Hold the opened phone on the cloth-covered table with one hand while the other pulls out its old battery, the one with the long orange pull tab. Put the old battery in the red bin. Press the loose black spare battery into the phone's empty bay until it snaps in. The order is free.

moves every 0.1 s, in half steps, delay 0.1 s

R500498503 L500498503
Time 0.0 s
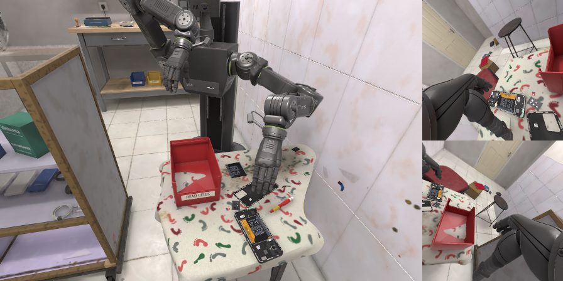C534 R473563431500600500461500408080t513490603i518589604m503590605r489590602l476588586e423498497 L535605360500600500538500592081t513510603i518411604m503410605r489410602l476412586e590580437

Lm500501500
Li498500500m500516499r500509501l500502501
Li497500500m500537488r500536496l502520506
Li496500500m501547468r502553473l505545497
Li497500500m502535463r502543457l506551473
Lm501515474r502519462l503531461
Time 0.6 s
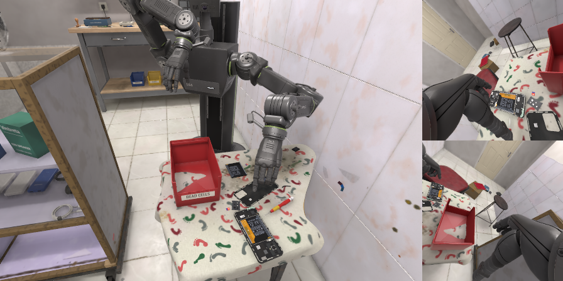C534 R473563431500600500461500408080t513490603i518589604m503590605r489590602l476588586e424498497 L535605360500600500538500592068t513510603i515411604m504449592r489448596l478435591e590580437

Lr501503481l502510471
Lm500501495l500500487
Lm500500496r500500496l501500495
L498500497499504498500t500494501i500505501
L496506491499508498500t500491500i499510498
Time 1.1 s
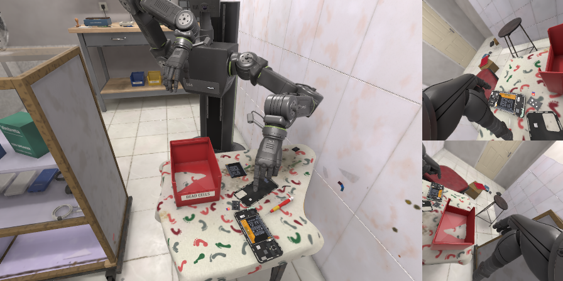C534 R473563431500600500461500408080t513490603i518589604m503590605r489590602l476588586e424498497 L535605360500600500538500592060t513510603i513411604m505464563r492467557l482468551e590580437

L496512481498514497500t500488495i500512494
L495518474499520496500t500487488i500513487
L492524466498526494500t500489488i500511489
L490528460497532492500t500489491i500510493
L488532454496534491500t500494499i500502500
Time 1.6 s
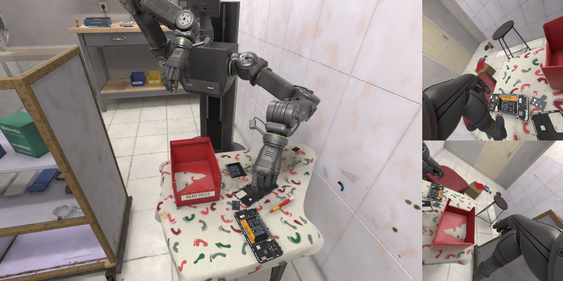C534 R473563431500600500461500408080t513490603i518589604m503590605r489590602l476588586e424498497 L534608355503600500550499587031t513491593i513432592m505463563r492467556l482468550e586582435

L490532450496536491500t501486497i502513496m501500498r500499498l500500498
L490534450496536491500t500496499i500503499m501500500r500499500l500499500
L491532452494536492500t501486495i502514495m500500498r500500499l500500499
L491532452494536492500t500504500i499496502m500500501r500500501l500500501
L491532452496536491500t500500499i500503500m499500500l500501500
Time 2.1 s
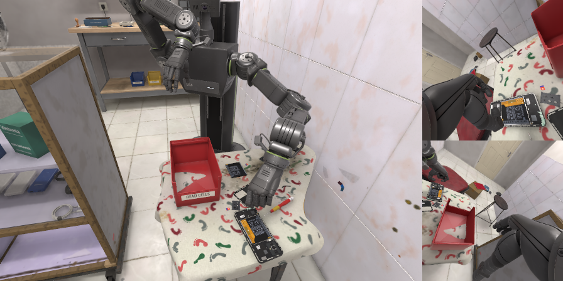C534 R473563431500600500461500408080t513490603i518589604m503590605r489590602l476588586e424498497 L532615345507600496568498573014t513479590i514442590m506463562r492466555l482467550e576584429

L490536457497534492500t500507501i499493502m500500501l500500501
L491542462497530492500
L493548470495524494500t500503501
L496552481496516495500
L497550492
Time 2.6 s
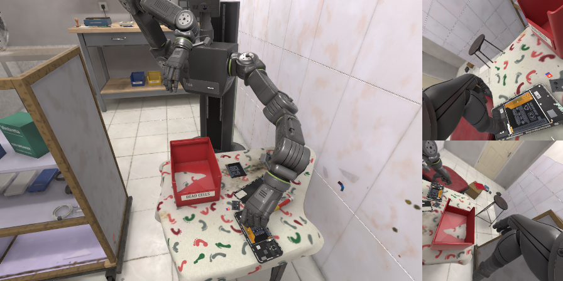C534 R473563431500600500461500408080t513490603i518589604m503590605r489590602l476588586e424498497 L530624335511599492584495554020t513483590i514438591m505463562r492466555l482467550e562582422

L499544498
L498532501
L498518501
hold
hold
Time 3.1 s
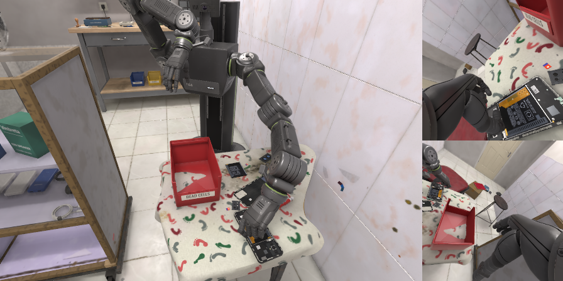C534 R473563431500600500461500408080t513490603i518589604m503590605r489590602l476588586e424498497 L530632334512599491585495553020t513483591i514438591m505463562r492466555l482467550e557584421

hold
hold
hold
L501496504
L499494506
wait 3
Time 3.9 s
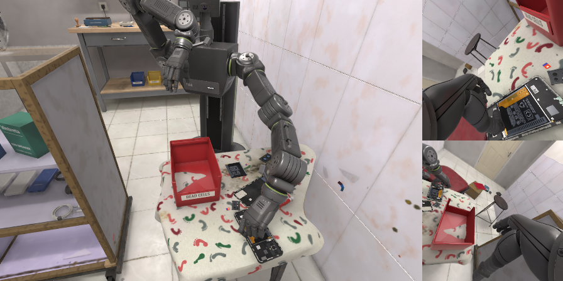C534 R473563431500600500461500408080t513490603i518589604m503590605r489590602l476588586e424498497 L530632334512599491585495553020t513483591i514438591m505463562r492466555l482467550e557584422

L498500504
L495512506
L492526509
L490534510
L492534509
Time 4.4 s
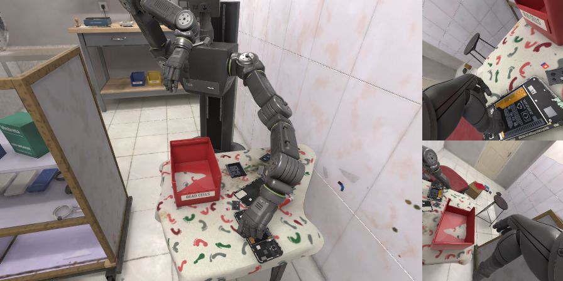C534 R473563431500600500461500408080t513490603i518589604m503590605r489590602l476588586e424498497 L529634335512599491585495553020t513483591i514438591m505463562r492466555l482467550e557585422

L493522508
hold
hold
L500498503
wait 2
L500498503
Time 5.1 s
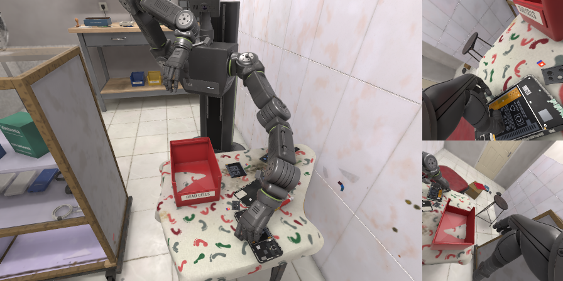C534 R473563431500600500461500408080t513490603i518589604m503590605r489590602l476588586e424498497 L528638336512599491585495553020t513483591i514438591m505463562r492466555l482467550e557588423

L500502503
L500504503
L500506503
L500506503
L498506504
L498508504
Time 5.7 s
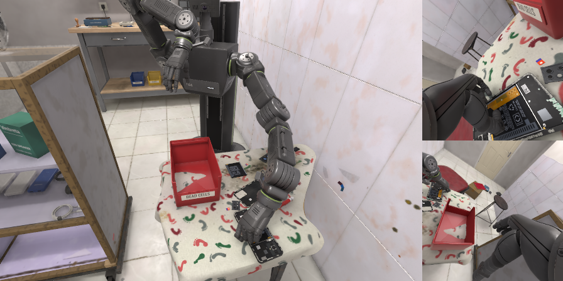C534 R473563431500600500461500408080t513490603i518589604m503590605r489590602l476588586e424498497 L529640336512599491585495553020t513483591i514438591m505463562r492466555l482467550e556588423

L500508503
L500508503
L500498503
hold
hold
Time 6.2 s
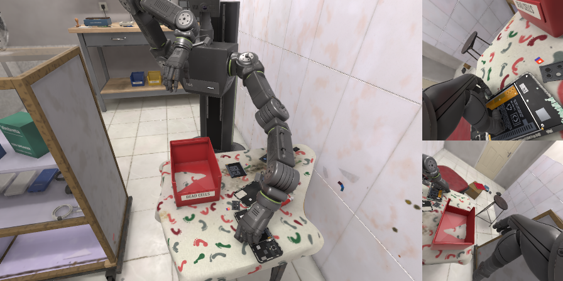C534 R473563431500600500461500408080t513490603i518589604m503590605r489590602l476588586e424498497 L529641336512599491585495553020t513483590i514438591m505463562r492466555l482467550e555588423

hold
Lt500501501
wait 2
L497498502
L493498500
L492498499
L490498500
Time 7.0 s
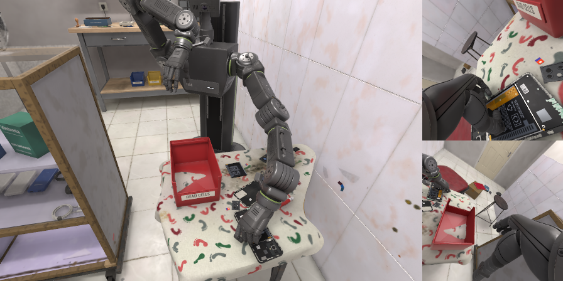C534 R473563431500600500461500408080t513490603i518589604m503590605r489590602l476588586e424498497 L528641336512599491585495553020t513484591i514438591m505463562r492466555l482467550e555588423

L490498500t501500500
L492498499
L492498499
L492498499
L490498500
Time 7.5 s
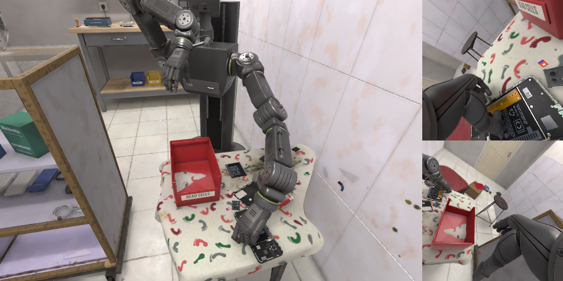C534 R473563431500600500461500408080t513490603i518589604m503590605r489590602l476588586e424498497 L527641335512599491585495553021t514484591i514438591m505463562r492466555l482467550e553587422

hold
L493496500
L493494500
L493494500t500499500
L493494500
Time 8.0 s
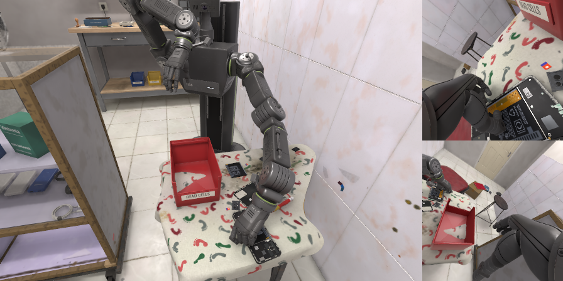C534 R473563431500600500461500408080t513490603i518589604m503590605r489590602l476588586e424498497 L525641335512599491585495553021t514484591i514438591m505463562r492466555l482467550e551587421

L494494502
L494494502
L494494502
L494494502
L497496502t499499499
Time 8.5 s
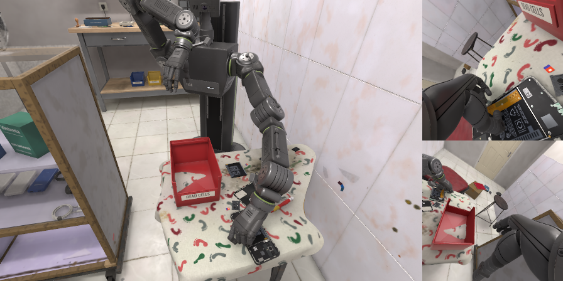C534 R473563431500600500461500408080t513490603i518589604m503590605r489590602l476588586e424498497 L524640334512599491585495553021t514484591i514438591m505463562r492466555l482467550e550586421

L501498504
L502500503
L502502503
L497502502
L494498502
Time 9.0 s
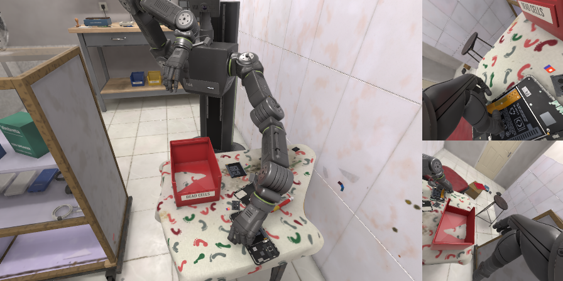C534 R473563431500600500461500408080t513490603i518589604m503590605r489590602l476588586e424498497 L524640334512599491585495553020t513483590i514438591m505463562r492466555l482467550e550586421

L493496500
L493494500t501501501
L494492502
L494488502
L495488504
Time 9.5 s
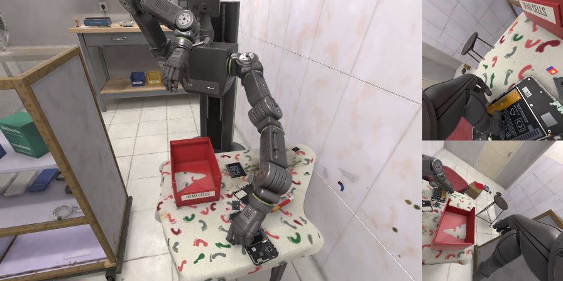C534 R473563431500600500461500408080t513490603i518589604m503590605r489590602l476588586e424498497 L523640334512599491585495553021t514484591i514438591m505463562r492466555l482467550e548585420

L495486504
L495488506t500499500
L495488506
L494490509t500499499
L494490509
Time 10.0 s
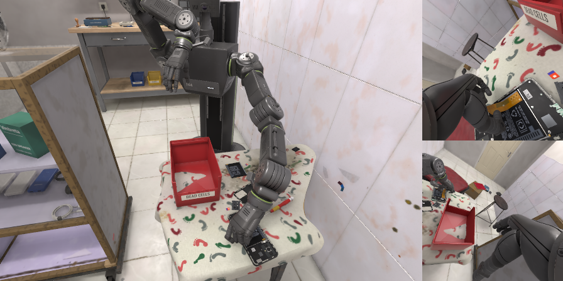C534 R473563431500600500461500408080t513490603i518589604m503590605r489590602l476588586e424498497 L522638334512599491585495553021t514484591i514438591m505463562r492466555l482467550e550585421

hold
hold
L498496504
hold
hold
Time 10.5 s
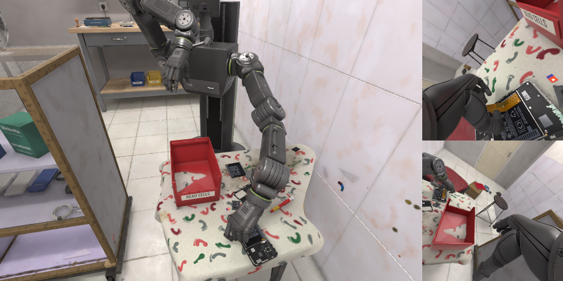C534 R473563431500600500461500408080t513490603i518589604m503590605r489590602l476588586e424498497 L521637335512599491585495553020t514484590i514438591m505463562r492466555l482467550e551586421

Lt499499500
L501498504500496500500t498504500i499495500
L504498505501490502500t498505500
L506498505501482504500t500504500
L510498507501474504500i500499500
